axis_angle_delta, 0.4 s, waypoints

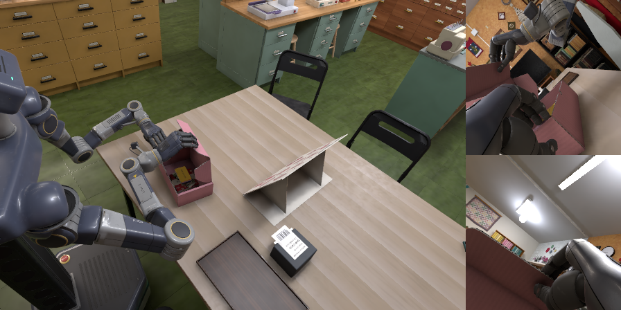R 538 -8 261, 92 3 -40, 40 2 92, 0, tips 15 40 123, 19 52 125, 4 52 125, -13 52 122, -28 54 110. L 460 167 77, 17 -64 -75, 2 76 -65, 30, tips 15 -24 124, 21 -69 125, 4 -69 125, -12 -70 122, -28 -72 109. Base. Camera 197 -702 992, 43 55 -71, 85 -52 11

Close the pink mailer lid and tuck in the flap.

right position: -0.3 0.1 -2.8; rotation: 0.07 -1.00 -0.02 14.4; thumb: 0.3 2.7 -1.3; index: 0.1 -1.5 -0.7; middle: 0.1 -0.6 -0.3; ring: 0.1 -0.7 -0.3; little: 0.2 -0.5 -0.1
left position: 0.0 -0.1 -0.5; rotation: 0.81 0.57 -0.16 1.0; gripper: 2.6; thumb: 0.0 0.0 0.0; index: 0.0 0.2 0.0; middle: 0.1 0.5 -0.1; ring: 0.0 0.1 0.0; little: 0.0 0.0 0.0
base: 0.0 0.0 0.0
